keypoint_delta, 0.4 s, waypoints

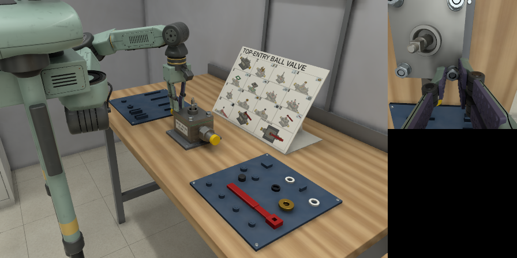R -58 422 1013, 0 100 0, -83 0 -56, 17. Base. Camera 534, 0 46 89, 100 0 0

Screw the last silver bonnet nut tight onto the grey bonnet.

R498500498501500468501500531 B500500500
